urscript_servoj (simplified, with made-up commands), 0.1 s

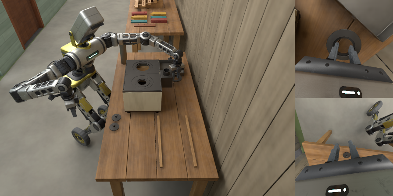R joints 129 87 -108 115 -79 108 -25, 330 -399 202, 0 1 -100, -82 57 1, 30. L joints 94 39 -113 44 -73 78 -30, 578 396 48, 0 0 -100, 56 83 0, 31. Torso joints 227. Base. Camera 1127 -849 1065, -40 61 -68, 84 55 -1
right: servoj([2.2520, 1.5104, -1.8895, 2.0011, -1.3713, 1.8800, -0.4447])
right: rq_move(186)
left: servoj([1.6422, 0.6725, -1.9716, 0.7744, -1.2766, 1.3686, -0.5318])
left: rq_move(182)
set_torso([0.227])
set_base([0.000, 0.000, 0.0000])

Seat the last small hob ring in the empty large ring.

right: servoj([2.2495, 1.5143, -1.8917, 2.0043, -1.3747, 1.8760, -0.4460])
left: servoj([1.7721, 0.7191, -1.9797, 0.9020, -1.2898, 1.4496, -0.4566])
left: rq_move(175)
set_torso([0.229])
